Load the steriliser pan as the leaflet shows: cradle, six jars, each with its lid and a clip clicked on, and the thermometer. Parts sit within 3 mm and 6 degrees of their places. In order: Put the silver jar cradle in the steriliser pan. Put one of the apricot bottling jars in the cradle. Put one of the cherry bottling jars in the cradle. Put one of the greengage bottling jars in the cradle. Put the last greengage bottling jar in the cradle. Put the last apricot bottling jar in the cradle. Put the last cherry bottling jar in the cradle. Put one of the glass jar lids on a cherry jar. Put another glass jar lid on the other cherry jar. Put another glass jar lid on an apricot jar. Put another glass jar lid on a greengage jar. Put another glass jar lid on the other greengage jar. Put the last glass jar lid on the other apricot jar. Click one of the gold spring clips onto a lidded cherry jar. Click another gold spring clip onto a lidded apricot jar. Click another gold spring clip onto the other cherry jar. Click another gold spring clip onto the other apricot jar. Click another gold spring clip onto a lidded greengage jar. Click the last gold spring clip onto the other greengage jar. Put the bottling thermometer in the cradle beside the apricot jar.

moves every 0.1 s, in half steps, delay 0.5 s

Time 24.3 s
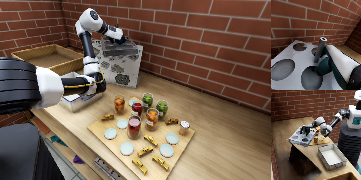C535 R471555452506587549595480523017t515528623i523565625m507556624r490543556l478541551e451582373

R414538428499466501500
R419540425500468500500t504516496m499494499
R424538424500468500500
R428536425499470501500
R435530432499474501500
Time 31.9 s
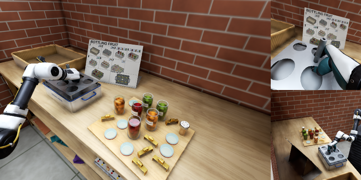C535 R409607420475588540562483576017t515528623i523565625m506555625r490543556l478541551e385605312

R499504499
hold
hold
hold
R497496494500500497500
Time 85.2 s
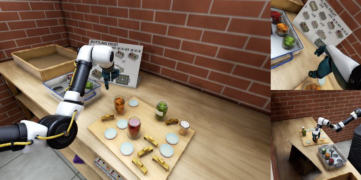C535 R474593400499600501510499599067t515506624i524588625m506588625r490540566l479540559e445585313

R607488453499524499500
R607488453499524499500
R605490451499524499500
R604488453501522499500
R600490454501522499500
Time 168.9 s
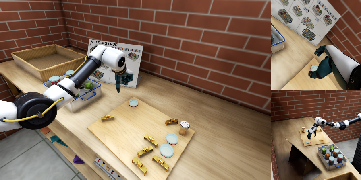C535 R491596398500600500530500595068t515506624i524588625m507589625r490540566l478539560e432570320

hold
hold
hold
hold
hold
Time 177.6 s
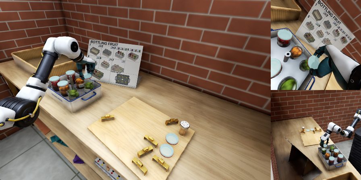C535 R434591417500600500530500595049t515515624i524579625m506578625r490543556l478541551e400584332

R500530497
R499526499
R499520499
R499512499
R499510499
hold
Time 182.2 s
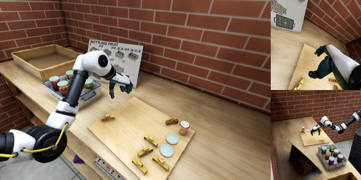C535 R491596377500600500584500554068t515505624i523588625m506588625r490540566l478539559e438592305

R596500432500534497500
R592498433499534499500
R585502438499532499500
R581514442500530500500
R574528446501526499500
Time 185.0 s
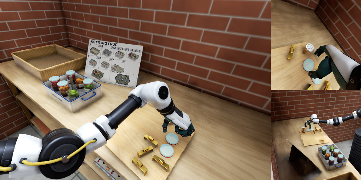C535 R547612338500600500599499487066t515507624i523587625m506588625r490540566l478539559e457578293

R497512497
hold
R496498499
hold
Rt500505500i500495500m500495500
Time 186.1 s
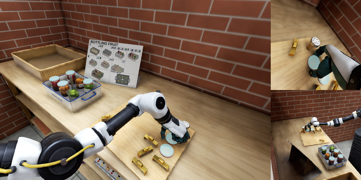C535 R546622338500600500599499487055t515512624i523581625m506582625r490540566l478539559e455580293

Rt501513499i499494500m500497499r500500497l501500498
Rt501516498i499493499m499493498
Rt501514498i499493499r500500497l501500497
Rt501514498i499491499m500491498r500500497
Rr500500497l500500498
Rt500514498r500500497l500500498
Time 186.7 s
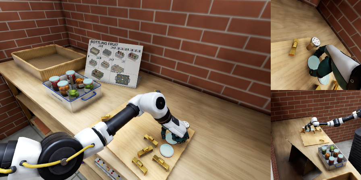C535 R546622338500600500599499487052t515513625i524580625m507579625r490540565l478539559e455580293

Rt500515498m500493499r500500497l500500498
hold
R497494497r500501498l500501498
R497484497
R496472499501498501500
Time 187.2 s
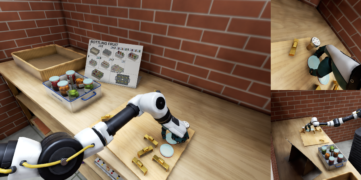C535 R546622338500600500599500487049t515514624i524579625m506578625r490540560l479540555e455580293

R486450503501496501500r499501499l500501499
R473436508500492500500
R448434519500482500500
R426440528500472500500r500501499l500501499
R410444536500466500500
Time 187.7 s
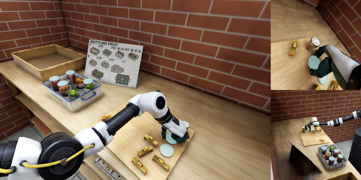C535 R546620338500600500599500487049t514514624i524579625m506578625r490540558l479540552e456580293

R405442539500466500500
R403444540499466501500r500502499
R405448539500466503500
R406462540500464503500
R403474540500464503500
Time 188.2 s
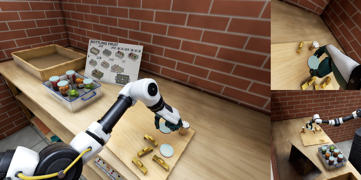C535 R534606344501600500600499504049t514514624i524578625m506578625r490542556l478542551e457584285

R400486543499464501500
R395488546500462500500
R392490546500460500500
R392490546501460501500
R392490546501460501500
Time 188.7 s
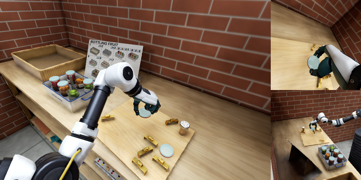C535 R511596354500600500594500533049t514514624i524578625m506578625r490543556l478542551e454588284

R392488546501460501500
R391490545499460501500
R392490546499460501500
R392490546500460500500
R392490546500460500500
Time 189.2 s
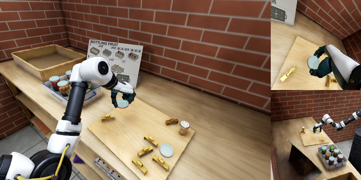C535 R488595364501600500581499559049t514514624i524578625m506578625r490543556l478542551e446595289

R393490544500462500500
R393490544500462500500
R392488543501460501500
R395490543501460501500
R398490543500462500500
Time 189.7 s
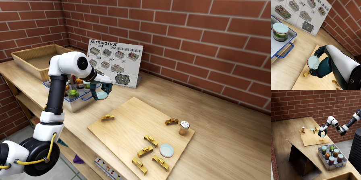C535 R462593376501600500556500583049t514514624i524578625m506578625r490543556l478542551e428601303

R406492540500466500500
R419490533500472500500
R437492525500478500500
R454494516500484500500
R472496509501490501500
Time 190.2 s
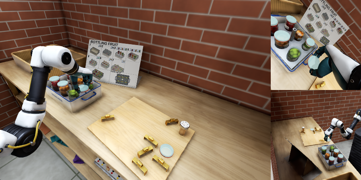C535 R436592387500600500526500597049t514514624i524578625m506578625r490543556l478542551e406601316

R486496503501494501500
hold
hold
hold
hold
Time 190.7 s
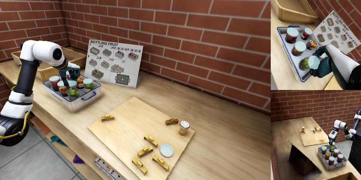C535 R419591395500600500505500600049t514514624i524578625m506578625r490543556l478542551e391597323

hold
R499496499
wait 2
R500504500
R499512501
R499524501
R499530501499502499500
R499530499
R497522500
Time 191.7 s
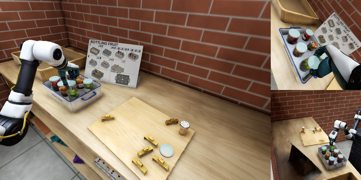C535 R419591395500600501504499600049t514514624i524578625m506578625r490543556l478542551e391597323

R497514500
R497510500
hold
hold
R497498497
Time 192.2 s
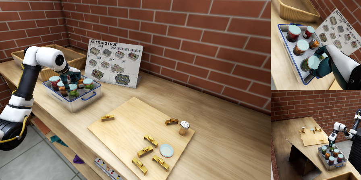C535 R419598395500600500505500600049t514514624i524578625m506578625r490543556l478542551e390600320

hold
hold
Rt501508499i500496499m500496499
Rt500499500i500499500m500499500
Rt500498500i500502500m500502500
Rt500497500i500504500m500504500
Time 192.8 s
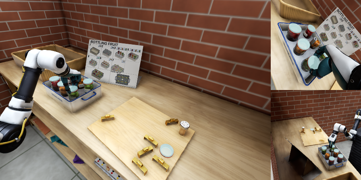C535 R419600396500600500505500600050t515514624i524579625m506578625r490543556l478542551e390600319

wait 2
Rm500501500r500498504l501498502
Rm500501500l500499503
Rr500498507l501498506
Rr500500504l500499504
Rr500500504
Rr500500502l500500502
Rr500500502
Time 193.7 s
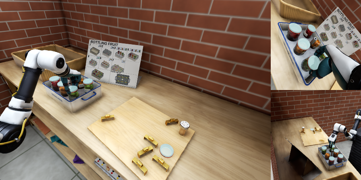C535 R419600396500600500505500600057t514510624i524583625m506582625r490542557l478541552e390601319

R499494499t501499500i500502500m500502500r500500502
R499486499l500500501
R501476499t500495500i500505500m500505500r500499501
R515464495r500499501
R534462494l501500501
R562472488
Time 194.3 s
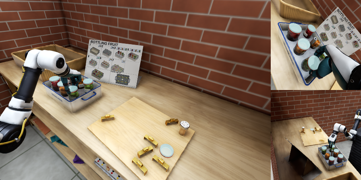C535 R419600396500600500505500600058t514510624i524583625m506583625r490541564l478540558e390601319

R586488483l501499501
R604498475
R608500474
R611500468
R610502464
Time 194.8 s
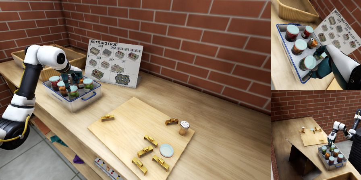C535 R424594395500600500505500600067t515506624i524588625m506588625r490540566l479540559e398598321

R608502460
R607502458
R607500456
R604500453
R602500449
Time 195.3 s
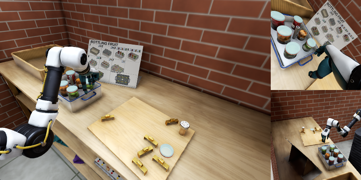C535 R450594389500600499505501600068t515505624i524588625m506588625r490540566l479539560e427597310

R599502443
R599502440
R596500437
R595500433
R591500429
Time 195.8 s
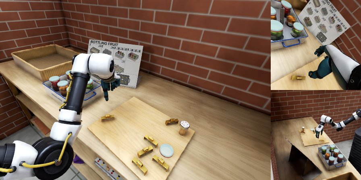C535 R477595378500600499505501600068t515505624i524588625m506588625r490540566l479539560e450589292

R588502426
R586502425
R586502422
R582500421
R572502422
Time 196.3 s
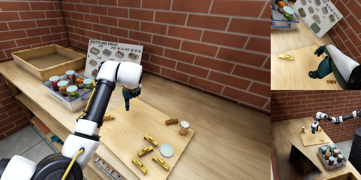C535 R501597363500600499505501600068t515505624i524588625m506588625r490540566l479539560e464576274

R565504427
R557518430
R552532431
R543540438
R533538451
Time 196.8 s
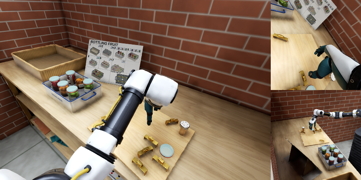C535 R523598344500600500505500600068t515505624i524588625m506588625r490540566l479539560e469563262

R519534469
R507528481
R500516492
R497506494
hold
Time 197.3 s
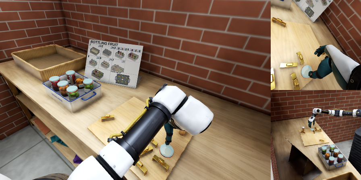C535 R536604329500600500505500600068t515505624i524588625m506588625r490540566l479539560e470561260

hold
hold
hold
hold
R491494497
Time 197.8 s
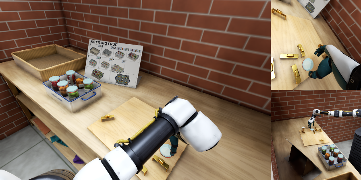C535 R539611324500600500505500600068t515505624i524588625m506588625r490540566l479539560e470562263

hold
R491494497
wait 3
R496504496t500503500i500497500m500499500
R494514494t501508500i499495500m500496500r500500498l500500499
R491530495t500503500i500498500m500498500r500500499
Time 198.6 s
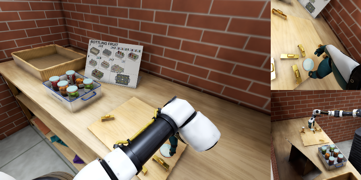C535 R539611325500600500505500600068t515505624i524588625m506588625r490540566l479539560e470562261

R491538495t500508500i500496500m500495500r500500499
R493538496t500498500i500501500m500501500r500500501l500500501
R494530497m500501500
R494518500m500502500
R494512497
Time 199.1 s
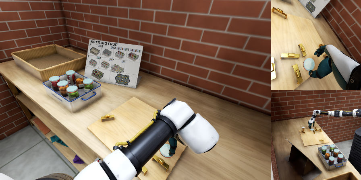C535 R538614324500600500505500600059t515510624i523584625m506585625r490540565l479539559e470563261

R494504497
hold
hold
Rt500506500i500494500m500495500
hold
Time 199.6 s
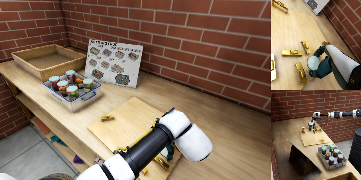C535 R538622324500600500505500600062t515509624i523585625m506586625r490540566l479539560e468567263

Rm500495500
Rt500504500i500495500m500495500
Rt500499500i500500501m500495500
Rt500501500m500499500
Rt500508499i500498499m500498499r500500499l500500498
Rt501515499i500494499m500496499r500500497l501500497
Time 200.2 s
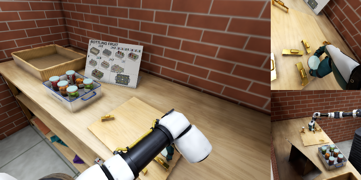C535 R538622324500600500505500600052t515513624i524580625m506580625r490540566l479539560e468567263

Rt501516498i500493499m500494498
Rt501515498i499492499m500492498r500500497l501501497
Ri499491499m500491498r500500497
Rr500500497l500500498
Rr500500497l500500498
hold
R494484497t501515498m500493499r500501497l500501498
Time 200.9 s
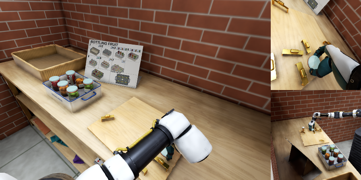C535 R538622324500600500505500600050t515515624i524579625m506580625r490540563l479539557e468567263

R493468499
R490446504
R480432515r499501498l500501498
R462428533501498501500
R443436553
R431442572r500502499
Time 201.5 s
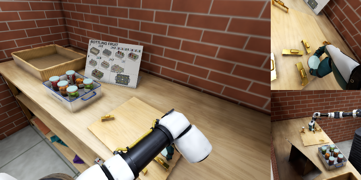C535 R538621324500600500505500600049t515514624i524578625m506579625r491540559l479540553e469566262

R425444581500498500500
R421448582
R420452584
R418464582501498499500
R412476585
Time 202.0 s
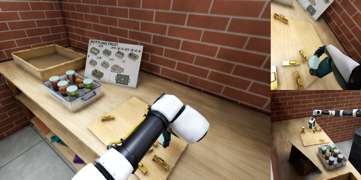C535 R530607332500600500504500600049t515514624i524578625m506579625r490541556l478541551e470561258

R411486584500498500500
R410488582
R408488584500498500500
R408488581
R407488580500496500500
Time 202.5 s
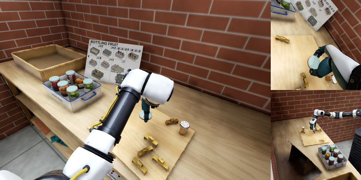C535 R512596353500600500502500600049t515514624i524578625m506579625r490543556l478541551e466571269

R405488578
R404490577
R404490577500498500500
R402490575
R401488574501498499500
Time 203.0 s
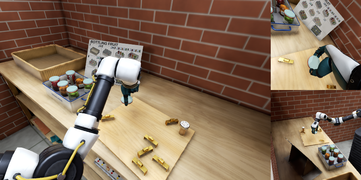C535 R490594374500600500501500600049t515514624i524578625m506579625r490543556l478541551e454584293

R401488571501498499500
R401488568
R399490570500498500500
R397492570500498500500
R395492566
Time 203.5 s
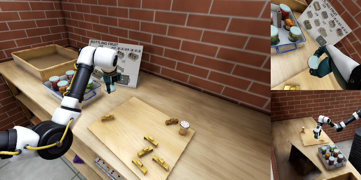C535 R467593394500600500499500600049t515514624i524578625m506579625r490543556l478541551e433588315

R394492564500498500500
R398494560
R403494557501498499500
R419494547501498499500
R433494538
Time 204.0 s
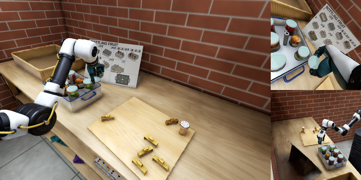C535 R443591412500600500497500600049t515514624i524578625m506579625r490543556l478541551e412584330

R455494523
R469496515
R486496506
R493496502
hold
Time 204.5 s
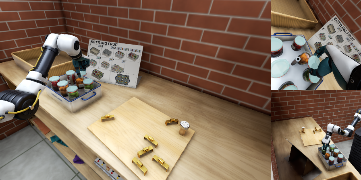C535 R420591426500600500496500600049t515514624i524578625m506579625r490543556l478541551e396577337

hold
hold
hold
R500496497
R501496499
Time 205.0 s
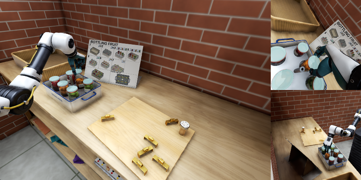C535 R415591429500600500496500600049t515514624i524578625m506579625r490543556l478541551e394575338

hold
R499496499
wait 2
R497504497
R499514499
R499526499
R497530500
R496528499
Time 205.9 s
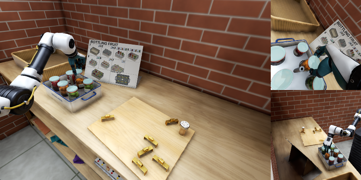C535 R416591429500600500496500600049t515514624i524578625m506579625r490543556l478541551e394576338

R497522497
R499514499
R499510499
hold
hold
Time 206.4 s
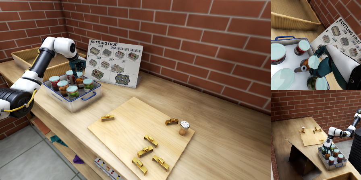C535 R416597429500600500496500600049t515514624i524578625m506579625r490543556l478541551e394578336

hold
Rt501508499i499496500m500496499
R497498497t501500500i500499500m500499500
Rt500498500i500502500m500502500
Rt500497500i500504500m500504500
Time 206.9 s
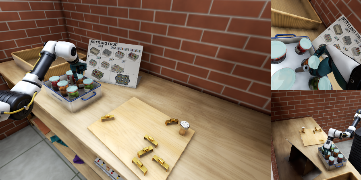C535 R416600429500600500496500600049t515514624i524578625m506579625r490543556l478541551e394580336

Ri500503500
hold
Ri500501500r500498504l500500503
Rr500499504l500499503
Rr500498507l501498506
Rl500499504
Rr500500504l500500503
Rr500500502l500500502
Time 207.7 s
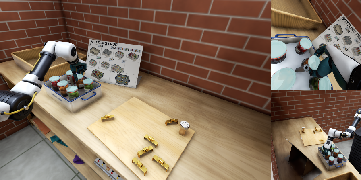C535 R416600429500600500496500600057t515511624i524582625m506583625r490543556l478541551e394580335

Rr500500502
R499494499t500498500i500502500m500501500
R499486499r500500502l501500501
R500476497t500506500i500494500m500494500
R508466489500498500500t500512500i500488500m500488500
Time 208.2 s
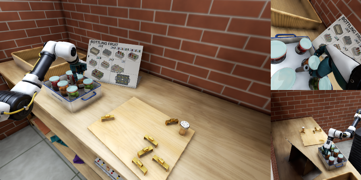C535 R416600429500600500496500600057t515511624i524583625m506583625r490541564l478540557e394580335

R521460476500496500500t500512500i500488500m500488500
R542470457500494500500t500511500i500489500m500489500
R557484441500494500500t500503500i500494500m500504500
R571496427500492500500t499502500i500496500m500506500
R575496422500490500500t500499500m500501500
R576496421500490500500t500504499i499498499m500492499r500500499
